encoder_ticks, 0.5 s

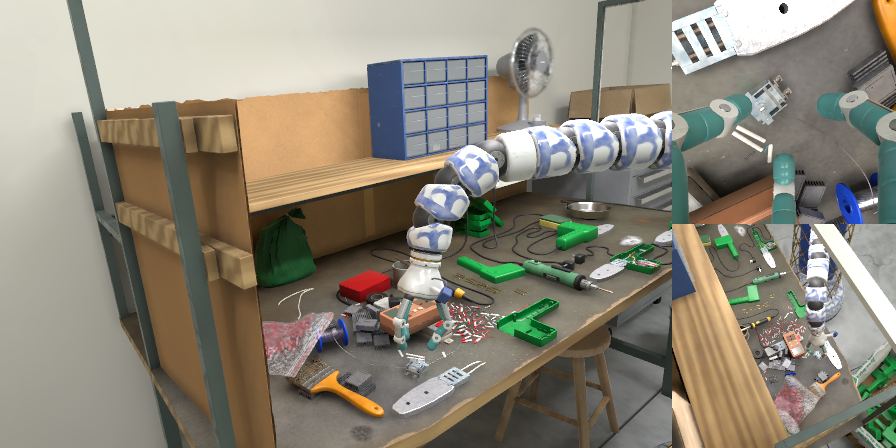R joints -76 35 32 -3 -4 -25 16, 826 247 72, 18 22 -96, 98 -9 16, 54, tips 0 -35 147, 31 17 147, -30 18 146. Torso joints 405. Camera 796 1071 555, 19 -94 -27, -98 -17 -9
1187,2450,2412,2017,2001,1769,2226,54,0,-35,147,31,17,147,-30,18,146,405

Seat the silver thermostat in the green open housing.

1206,2431,2405,2036,2087,1744,2150,54,0,-35,147,30,17,147,-30,18,146,405
